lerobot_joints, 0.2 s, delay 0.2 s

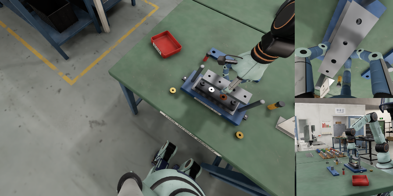R joints -20 8 102 -3 63 21, 393 143 105, -7 -1 -100, 100 1 -7, 37, tips 0 -40 147, 10 17 141, -9 17 141. Torso joints 160. Base. Camera 25 245 534, 28 22 -93, 62 -78 0
{"j1.pos": -19.8, "j2.pos": 7.7, "j3.pos": 102.4, "j4.pos": -3.2, "j5.pos": 63.3, "j6.pos": 20.6, "grip.pos": 26, "thumb_x.pos": 0.0, "thumb_y.pos": -40.3, "thumb_z.pos": 146.5, "index_x.pos": 10.4, "index_y.pos": 16.9, "index_z.pos": 140.6, "middle_x.pos": -9.4, "middle_y.pos": 17.1, "middle_z.pos": 140.7, "t1.pos": 160.3, "forward.pos": 0.0, "left.pos": 0.0, "turn_left.pos": 0.0}

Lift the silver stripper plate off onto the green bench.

{"j1.pos": -21.4, "j2.pos": 3.4, "j3.pos": 108.7, "j4.pos": -3.1, "j5.pos": 61.9, "j6.pos": 22.1, "grip.pos": 16, "thumb_x.pos": 0.0, "thumb_y.pos": -4.7, "thumb_z.pos": 133.0, "index_x.pos": -3.2, "index_y.pos": -2.2, "index_z.pos": 128.8, "middle_x.pos": 2.6, "middle_y.pos": -3.9, "middle_z.pos": 129.7, "t1.pos": 160.4, "forward.pos": 0.0, "left.pos": 0.0, "turn_left.pos": 0.0}
